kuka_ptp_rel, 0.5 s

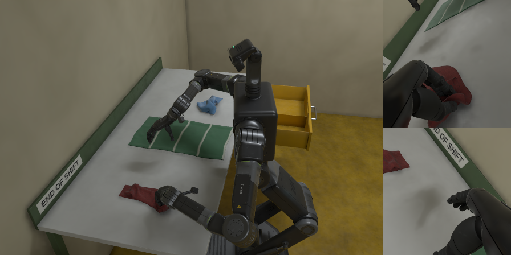R joints 75 48 -84 125 40 -70 65, 446 -113 932, 9 3 -100, 95 30 9, 96, tips 15 -12 123, 21 106 124, 4 106 125, -12 106 122, -28 104 102. L joints 9 63 -28 116 85 -45 -39, 362 217 822, 9 -17 -98, -45 87 -19, 5, tips 15 -34 126, 24 -53 126, 4 -55 125, -13 -48 122, -27 -49 110. Torso joints 300. Base. Camera 101 1240 1932, 11 -82 -56, -99 -10 -5

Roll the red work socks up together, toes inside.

L: PTP_REL {A1 15.07, A2 -7.94, A3 -6.23, A4 4.92, A5 -21.82, A6 -20.98, A7 33.00}
L: GRIP(0.0)
